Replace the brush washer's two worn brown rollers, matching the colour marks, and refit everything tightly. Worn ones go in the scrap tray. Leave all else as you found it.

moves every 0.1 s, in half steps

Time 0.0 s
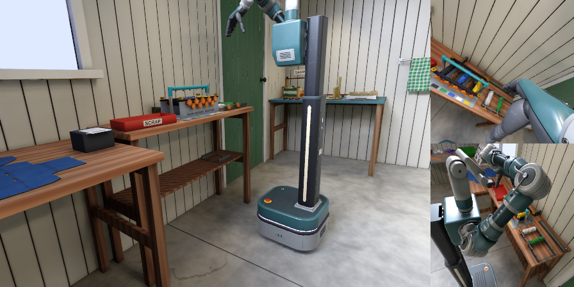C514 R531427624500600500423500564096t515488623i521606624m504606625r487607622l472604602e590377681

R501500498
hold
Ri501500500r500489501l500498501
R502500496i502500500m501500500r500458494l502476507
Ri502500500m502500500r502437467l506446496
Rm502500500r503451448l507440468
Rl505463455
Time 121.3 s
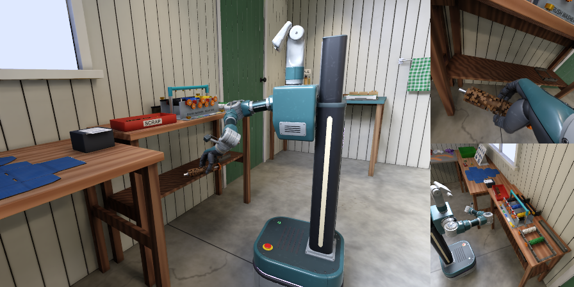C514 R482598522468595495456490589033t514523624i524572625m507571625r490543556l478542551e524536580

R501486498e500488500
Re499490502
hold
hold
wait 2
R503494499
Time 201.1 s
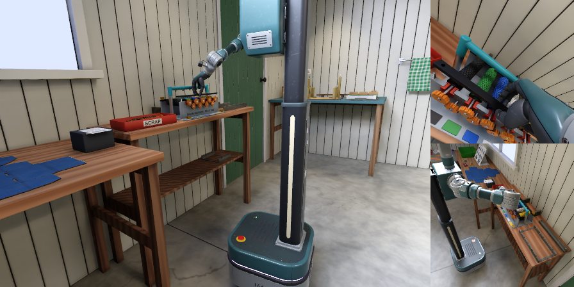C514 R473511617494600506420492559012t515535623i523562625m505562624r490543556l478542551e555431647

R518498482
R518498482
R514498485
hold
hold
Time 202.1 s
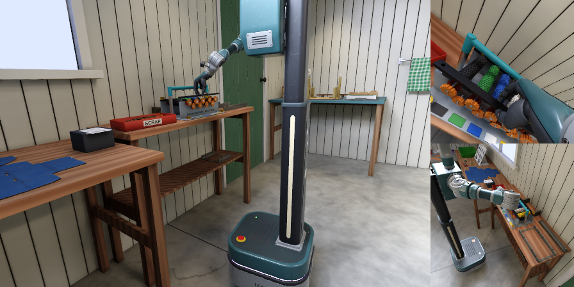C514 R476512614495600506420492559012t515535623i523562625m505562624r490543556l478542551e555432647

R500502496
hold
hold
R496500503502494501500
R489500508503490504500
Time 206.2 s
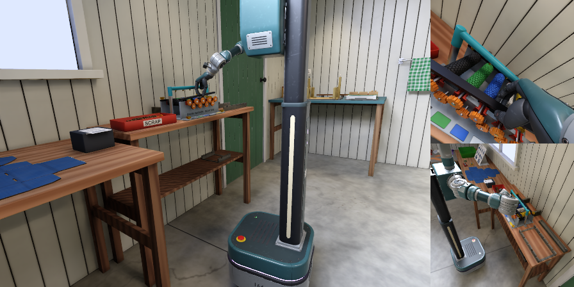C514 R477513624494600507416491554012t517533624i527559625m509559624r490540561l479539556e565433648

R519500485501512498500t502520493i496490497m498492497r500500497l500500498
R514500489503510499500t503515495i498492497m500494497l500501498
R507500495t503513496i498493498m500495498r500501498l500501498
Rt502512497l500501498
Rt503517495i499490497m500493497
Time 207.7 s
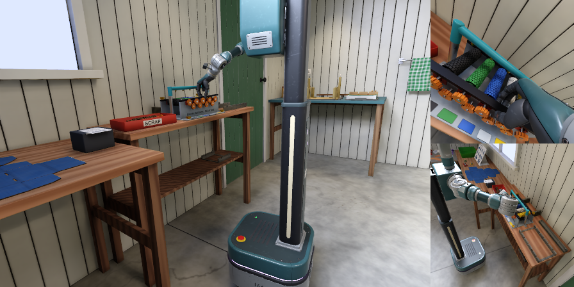C514 R479516622496600502420495560013t515532624i524560625m506560625r490543556l478542551e565435648

hold
hold
R501502498497500501500
R501506498496500500500t502515495
R503508499495502502500t502514496i498491497m499494498
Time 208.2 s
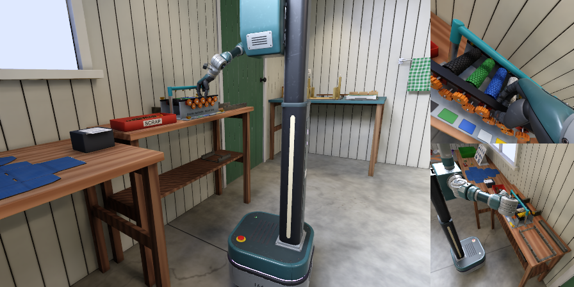C514 R479516622496600501420496560013t515532625i524560625m507560625r490543556l478542551e565435648

R502506496t502513496i498493498m500495498
R502506496497500501500
Rt502513496
Rm499496499
hold
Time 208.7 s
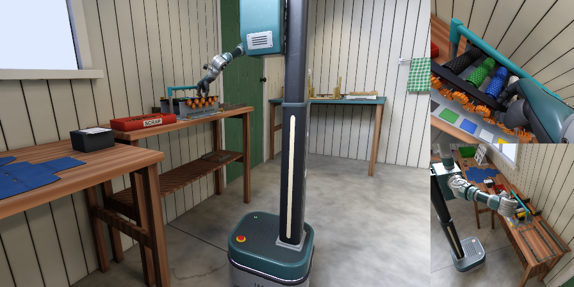C514 R479517622495600499420497560013t515531625i523560625m507560625r490543556l478542551e566436648

hold
hold
hold
hold
R503502495t501510498i500495499m500497499
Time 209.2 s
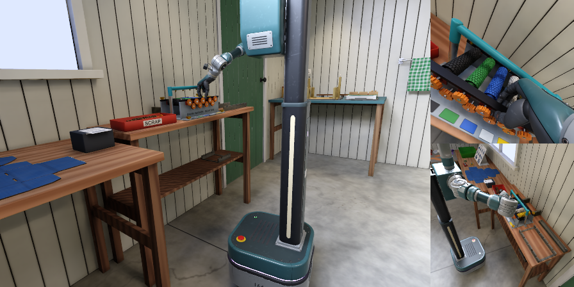C514 R479517622495600499420497560013t515531625i523560625m506560625r490543556l478542551e566436648

R504502496t500503499i500498499m500499499
R505502494t500499500i500501500m500501500
R506500492t500500499i499500500m500499500
R506500492t500499500i500501500m499500500
Rt500498500i500501500m500501500
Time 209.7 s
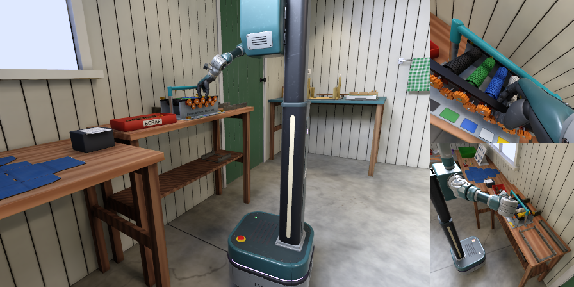C514 R480517621495600499420497560017t515531624i522562626m506562626r490543556l478542551e566436648

Rt500495500i500503499m500504499
Ri501505499m500505499r500498504l500498504
Rt500498500r500499503l500499503
R502496496i502503500m500503500r500498507l501498506
R499478497i502503501
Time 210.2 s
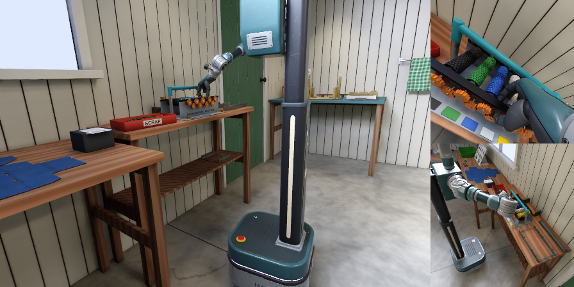C514 R480517621495600499420497560026t515526624i523567625m506568624r490541560l478540555e566436648

R496460494500504500500t500497500i502506501m500505501r500500504l501499504
R493462483500516500500t500495500i500506500m500505501r500500502
R491478469497528501500i499503500m500503500r500500502
R486488461497534501500i499500500l500500501
R485492459497538501500m500499500e428498491
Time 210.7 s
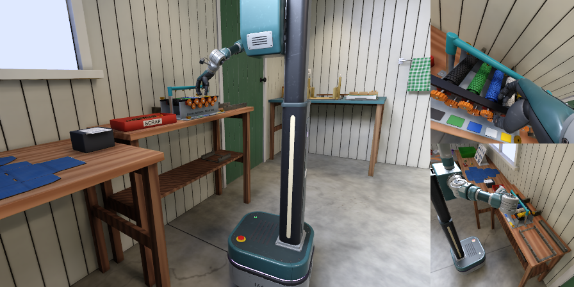C514 R478510616494600498431497573036t515522624i524573625m506573625r490541565l479539559e560434648

R485492459499538502500
R486492457499538502500
R488494458499538502500
R487494460497540501500
R484492461497540501500
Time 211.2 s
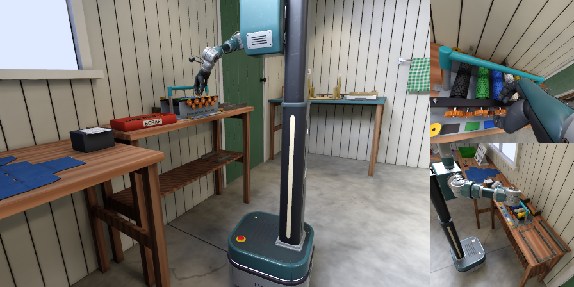C514 R475509607492600499457497590035t515522624i524572625m506572625r490541566l479539559e540436643

R485492459499538502500
R485492459498538504500
R486494457498538504500e438504467
R488494458499538502500e433486459
R485492459499538502500e435480456
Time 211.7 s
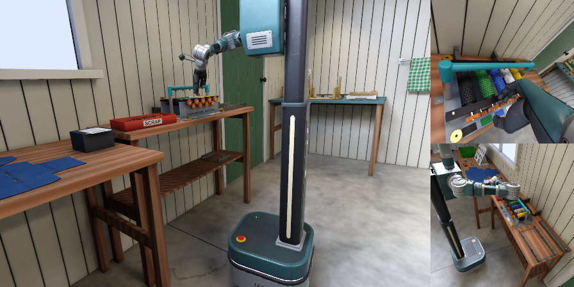C514 R470507596489599501493498600035t515522624i524572625m506572625r490541566l479539559e523437634

R485492459499538502500e439480456
R485492459501538503500e444482456
R487494460501538503500
R486490457501538503500
R488494458499538502500
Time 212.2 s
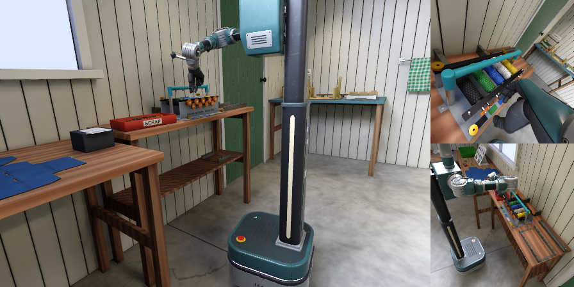C514 R466505586487599505527498596035t515522624i524572625m506572625r490541566l479539559e509436622

R486494457499538502500
R485496459501538503500
R487504460501536503500
R489540470501528503500
R492578480502520501500
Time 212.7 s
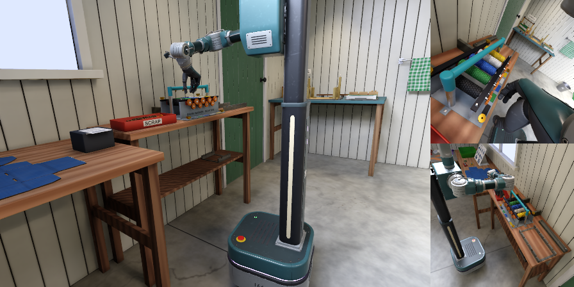C514 R463507576487599510556499583035t515522624i524572625m506572625r490541566l479539559e501442612

R493604492e461458444
R494604499e464460451
R490578506e485510472
R499562502498500499500e501548494
R499532502e502528496
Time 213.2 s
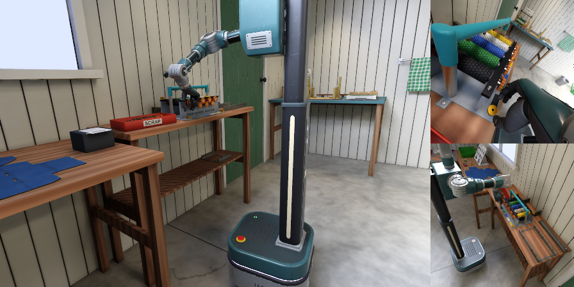C514 R460528576487599511560498580035t515522624i524572625m506572625r490541566l479539559e496444604

hold
R501498498
hold
R500500500
R497510501
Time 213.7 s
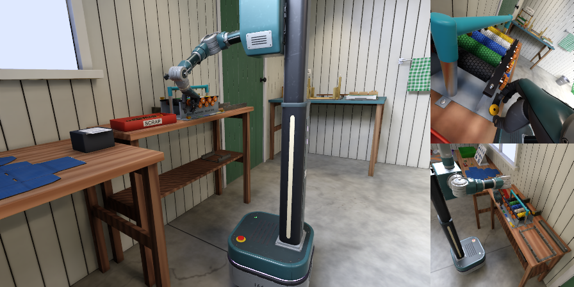C514 R460531577487599511559499580035t515522624i524572625m506572625r490541566l479539559e496445604

R495520502
R496526500
R497526501
R501524498
R501520498
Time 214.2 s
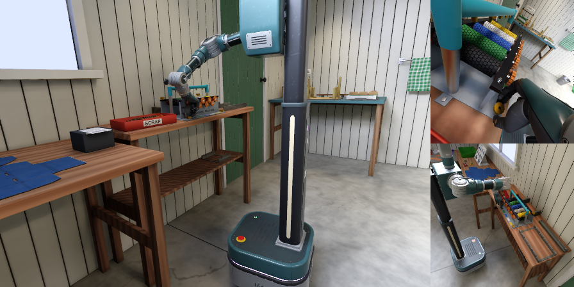C514 R459538577487599511560499580035t515522624i524572625m506572625r490541566l479539559e496449602

R501512498
hold
hold
Rt500503500i500497500m500497500
Rt500505500i500495500m500495500
Rt500505500i500495500m500495500
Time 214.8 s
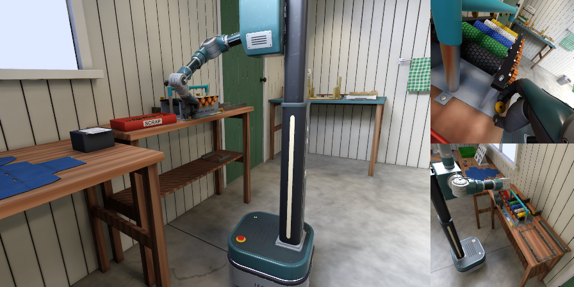C514 R459539577487599511559499580030t515524624i524569625m506569625r490541566l479539559e496450602

Rt500505500i500495500m500496500
Rt501513497i499494499m500494498r500500499l500500499
Rt503526491i498487496m499487495r500500497l501500497
Rt502523492i499489496m499489495
Rt502519494m500489496r500500497l501501497
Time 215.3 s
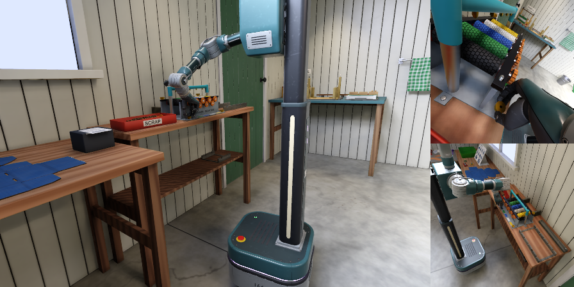C514 R459539577487599511559499580019t515531624i524565625m505565625r490541563l479539557e496450602

Rt501516495i499491497m500491497r500500497l501500497
Rt501514496i498493499m500493498l500500498
Rt501511497i498495499m500494498r500500497l500500498
R502496496t500506498i499497499m501496498l500500498
R505482494t500504499m501497499r500501497l500501498
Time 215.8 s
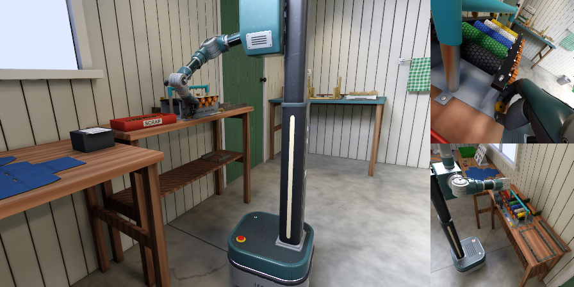C514 R459539577487599511559499580020t515530624i524565625m506565625r490540559l479539553e496450602

R506462492t500503499i500498499m501498499
R508444493t500506499i499497499m500497499r499502499l500501500
R508430493t500509498i499496499m500495499l500501500
R507416495t501512497i499495499m500494498r500501499l500501499
R504402496t501512497i499494499r500501499l500501499
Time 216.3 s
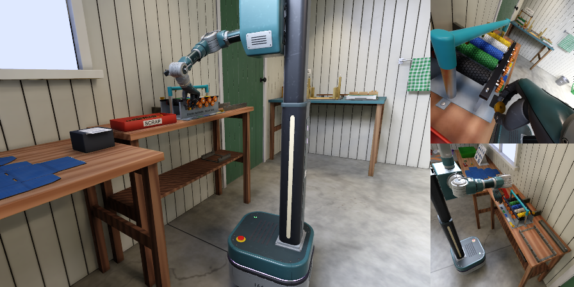C514 R461524576487599511559499580021t515529624i524565625m506565625r490542557l478541552e497441605

R501398498500498500500t501510497i499495499
R496404500500494500500t501508498i499496499m500496498
R478434512500484500500t500506498i499497499r500500499
R461468523500474500500t500505499m500497499
R453492530502470501500t500506499r500500501
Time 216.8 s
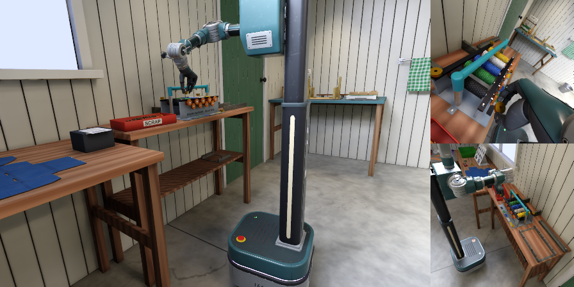C514 R457505578486599509551500586021t515528624i523564625m506565625r490543556l478542551e499428609

R458502526502470501500t501510498i500496499m500496499
R474514516500480500500t501511497m500495498r499500500
R487522507500490500500t501509498r500500499
R497518501t501507498i499497499m500496498
Rt501506499m500497499
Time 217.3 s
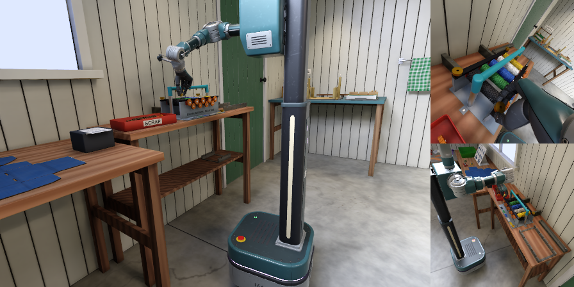C514 R451508583485599507537499593020t515529624i524564625m506565625r490543556l478541551e499429609

Rt500505499i499498499
Rt500506498i499497499
R499500497t500507498
R499504497498500495500t501508498m500496498
R499508497498500490500t501511497i499494499m500494498
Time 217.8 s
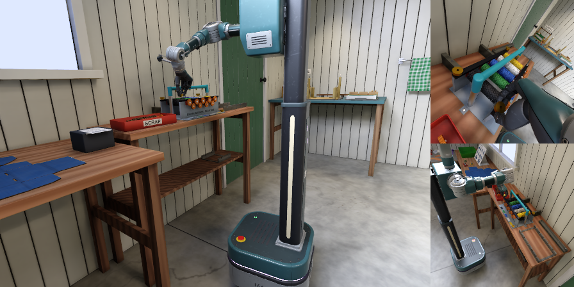C514 R451509583486599506537499593021t515529624i524565625m506565625r490543556l478541551e499429609

R501510498497500492500t501514496i499493498m500493497
R502510496
R501510498m500493498
R502510496t501513497i499494499
hold
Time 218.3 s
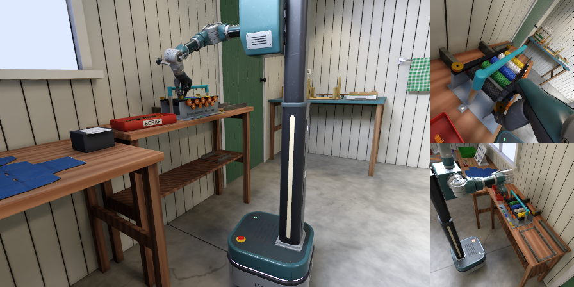C514 R451511583489599505537499593020t515529624i524564625m506565625r490543556l478541551e498431609

R502502496
Rt501509498i499496499m500496499
Rt501506499i499497499m500497499
Rt501504499i499498499m500498499
Rt500502500i500499500m500499500
Rt499500500i501500500m500501500
Rt500499500i500501500
Rt500498500i500502500m500502500
Rt500498500i499502500m500502500
Rt500495500i500505500m500506500r500499501l500499501
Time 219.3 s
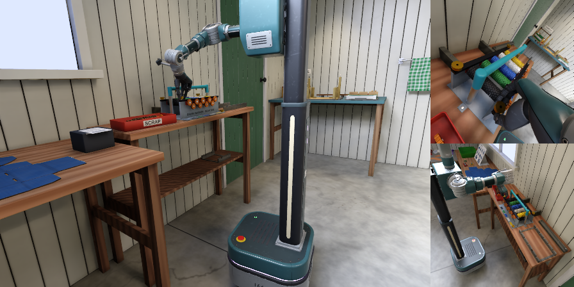C514 R451512582489599505537499593026t515527625i524567625m507567625r490543556l478541551e498431609

Ri500505500m500505500r500498504l500499504
Rm500503500r500499503l500499503
Rr500499507l501498503
R501500498501500498500l501498503
R499498497499500493500i499500500l501499503
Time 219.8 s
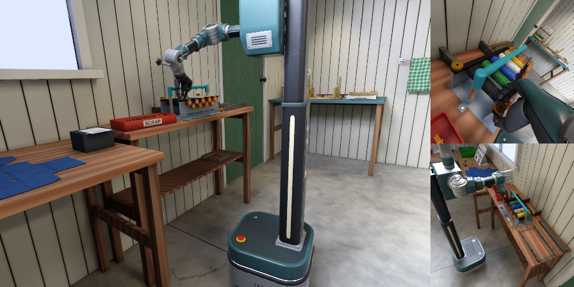C514 R451512583490599505537499593035t515522624i524572625m507572625r490540564l479538557e498431608

R498498499496500487500r500500502
R496498498494500486500l500500502
R496500503494500486500
R490498524
R487498547l500501501
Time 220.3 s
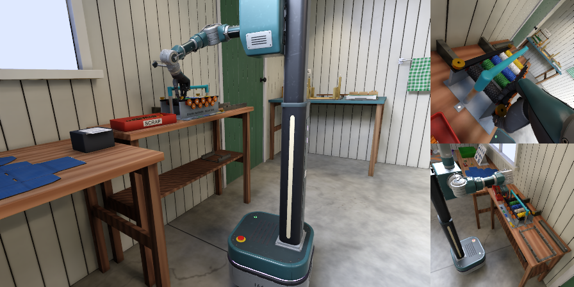C514 R449512585501600501537499593036t515521625i523572625m507572625r490540566l478538559e498432608

R502498555
R525500544
R545500518
R552500490t497503499
R536500460t495500499
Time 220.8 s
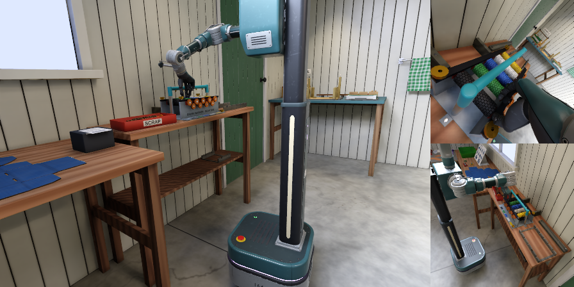C514 R457512592500600501537499593031t517526624i523572625m507572625r490540566l478539560e503430615

R509502446t495497500
R477502452t497495501
R455502473t500493501
R453500505t503494501
R466500532500500500500t505497501
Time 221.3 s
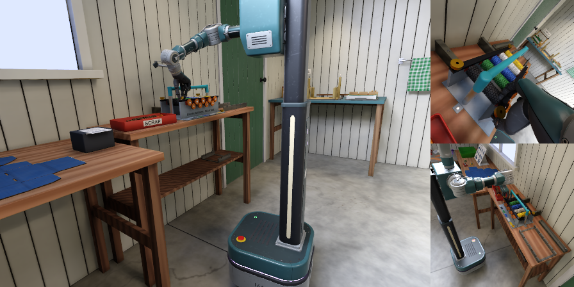C514 R449512586501600501537499593039t511518624i523572625m507572625r490540566l478539560e499432609

R497500546t505501501
R526498542t504503500
R546498519t502506500
R550500489t498506499
R536502460t494504499
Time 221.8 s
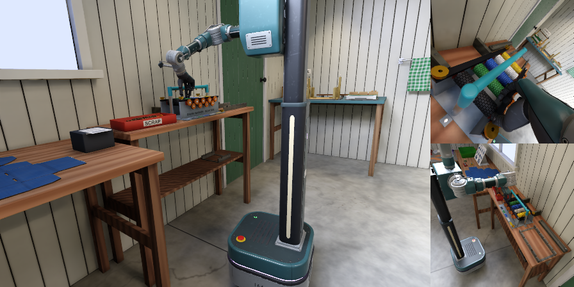C514 R456512592501600501537499593031t520526624i523572625m507572625r490540566l478539560e503431615

R510502445t493499500
R478502451t495495501
R456502471t498491501
R453502503t502491501
R464500531t506496501
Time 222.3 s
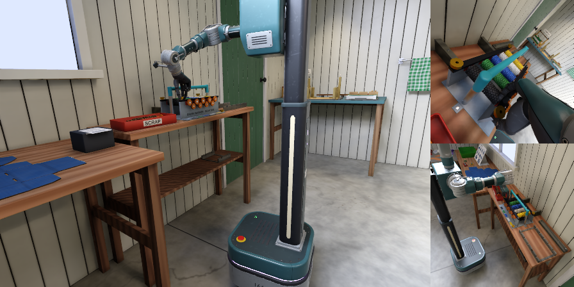C514 R450512586501600501536499593040t510517624i523572625m507572625r490540566l478539560e499433609

R495500545t506500501
R521498542t505504500
R525498526t503506500
Rt499507499
Rt497505499
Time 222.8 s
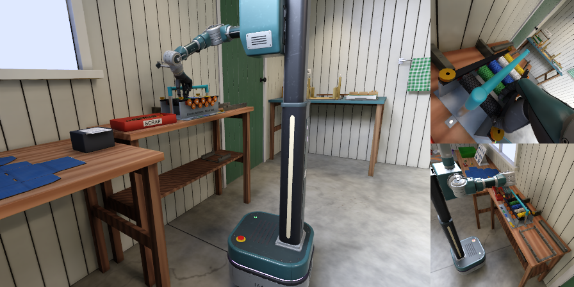C514 R452512594501600500537499593035t519521625i523572625m507572625r490540566l478539560e502432614

Rt496503499
R502500496
Rt496500500
R514500494
R531500487t497499500
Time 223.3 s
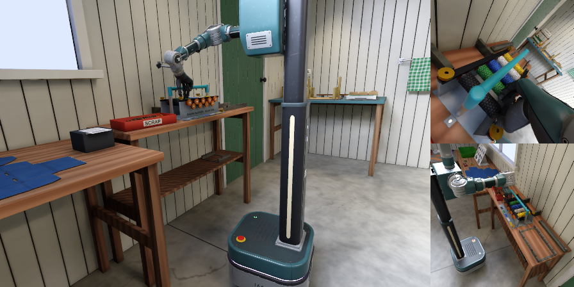C514 R453512593501600501537499593031t516526624i523572625m507572625r490540566l478539560e502431614

R536500473t497497501
R524500456t497495501
R498500450t497494501
R472500459t499493501
R455500482t501494501
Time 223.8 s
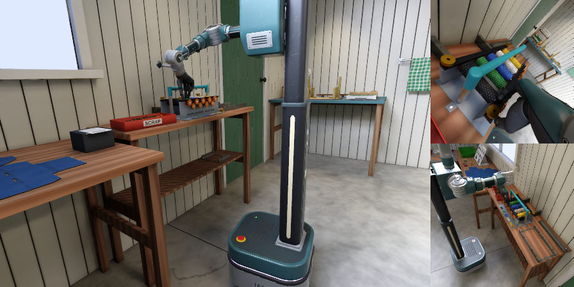C514 R454513584501600501537499593037t511520625i523572625m507572625r490540566l478539560e500432611

R455500509t503497500
R473498531t503500500
R496498543t503502500
R521498538t501504500
R542500523t500506499
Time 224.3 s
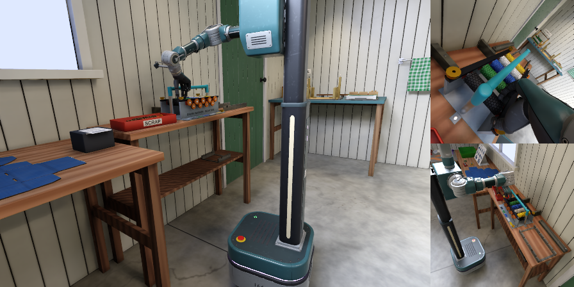C514 R451512592501600501537499593039t519518625i523572625m507572625r490540566l478539560e501432612

R547500499t497506499
R544500471t493504499
R522500453t493500500
R493502447t495497500
R479502453t498495501
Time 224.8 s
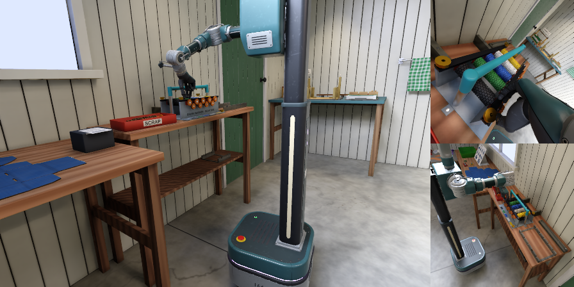C514 R456513586501600501537499593030t511526623i523572625m507572625r490540566l478539560e501432613

R480500463t501494501
R482498478t503495501
R479500494t503498500
R479500501500480500500
R489500499500442500500t501501500
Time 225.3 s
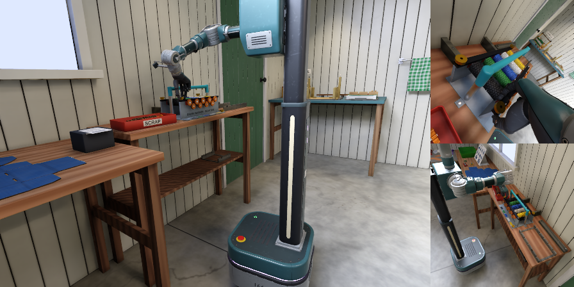C514 R450513582501600501528499596036t515521624i523572625m507572625r490540566l478539560e498433608

R497498496499410502500e521460529
R504498497497400501500e532470543
R504498497498400499500e544486556
R504500497500400500500
R502498496499400502500
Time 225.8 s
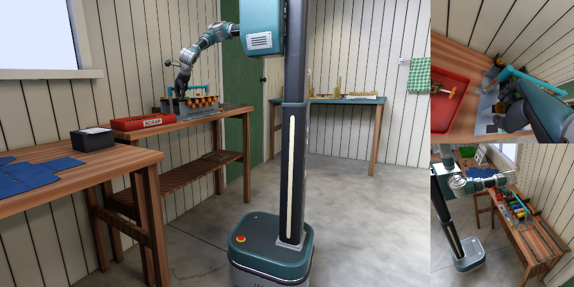C514 R450513583501600501443500582035t515522624i523572625m507572625r490540566l478539560e506427619

R503498495499400502500
R502498496499422502500
R504500497500460500500
hold
R500500496
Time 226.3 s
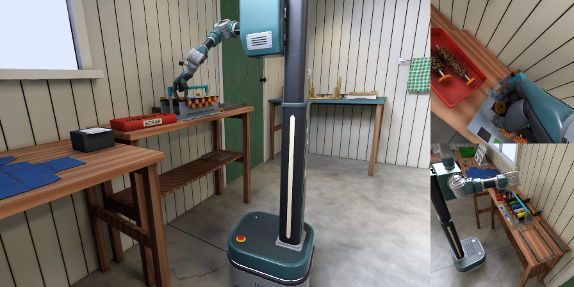C514 R450513583501600501413500550035t515522624i523572625m507572625r490540566l478539560e515423627

Rt500505500i500494500m500494500
Rt500511500i500489500m500489500
Rt500512500i500488500m500488500
Rt501506498i500498499m499497498l501500499
Rt502517494i499495497m499492495r500500497l501500497
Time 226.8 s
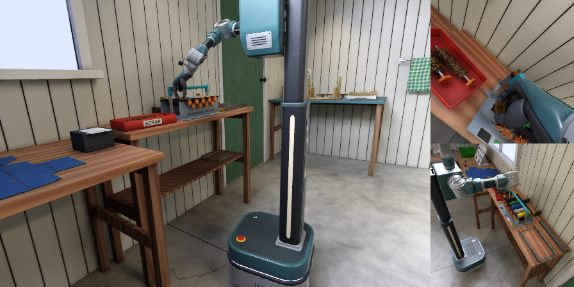C514 R450513583501600501413500550021t515529624i524564625m506567626r490540566l479539559e515423627

Rt504530487i498489495m499486492
Rt503530486i498486494m499484492r500500497l500500497
Rt503531486i498484494m499481492r500500497l500500498
Rt502530486l501500498
Rr500500497l501501498
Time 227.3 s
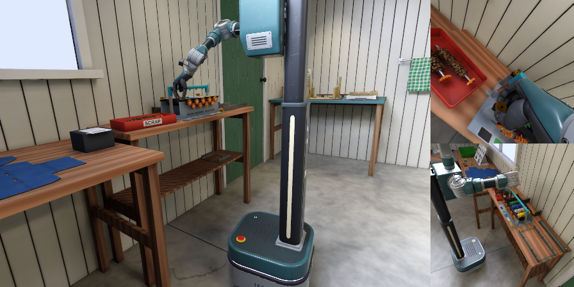C514 R450513583501600501414501550017t517532623i524562624m505566625r490540561l479539555e515423627

Ri497485495l500501498
Rt501530486r500501497l500500498
R500498500500506500500l500500498
R500498500500540500500
R499500502500578500500t501531486r499501498l500501499
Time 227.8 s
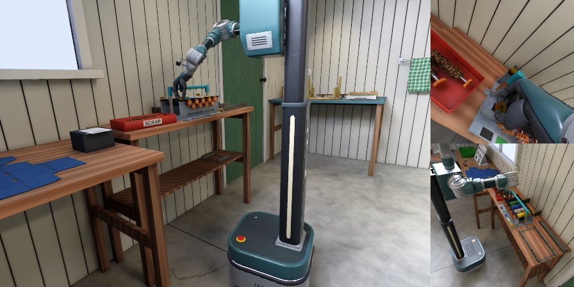C514 R450513583501600500424501565017t517532623i524562625m505565625r490541557l479540552e514424626

R497500501503600499500
R500498500503604499500t499528488i498487495m501484493r500501499l500501499
R500498500503604499500t500531486i498486495m501483493r500502499l500501499
R502498501503596499500
R503498499503562499500
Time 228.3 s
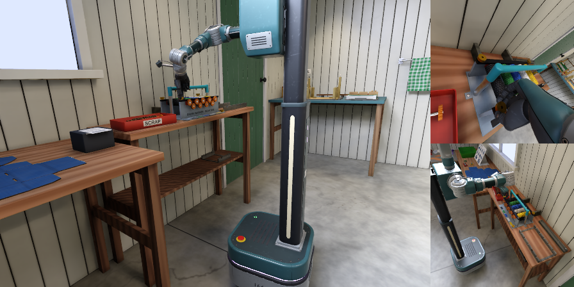C514 R450513582501600501500499600017t515532623i524561624m507566625r490543556l478542551e501432613

Rt501532486m499482492
hold
hold
R503500499500540500500
R503500499500580500500
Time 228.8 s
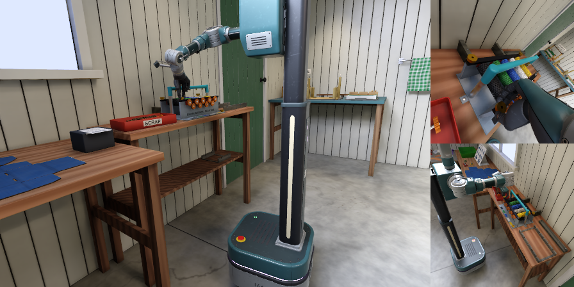C514 R450513582501600501523499597017t514531624i525561624m507566625r490543556l478542551e500435611

R503500499500600500500e478520464
R504500500502600501500e478512464
R505500498502600501500e483514471
R505500498500594500500t505532485e487508478
R504500496500562500500
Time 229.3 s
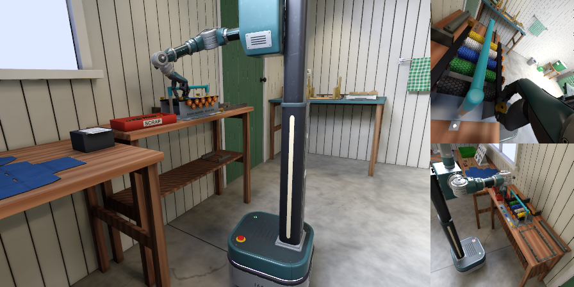C514 R450513583501600501588499547017t513531624i524561624m508566626r490543556l478542551e495438603

R504500496500526500500
hold
hold
Rt502517494i498494498m499490496
Rt499500500i500499500m500499500
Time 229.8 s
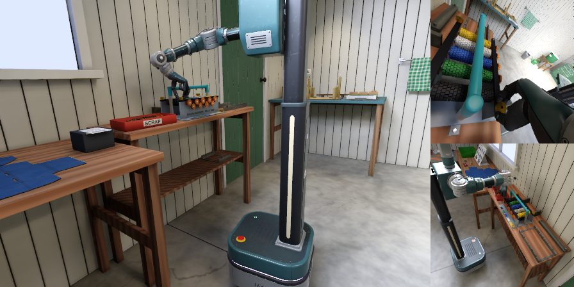C514 R450513583501600501591499542018t515530624i524561625m507566626r490543556l478542551e495438603

Rt500499500i500501500m500501500
Rt500499500i500502500m500502500
Rt500499500i500502500m500502500
Rt499499500i500502500m500503500
Rt500493500i500508500m500506500r500498504l500499503
Ri499510500m499504500
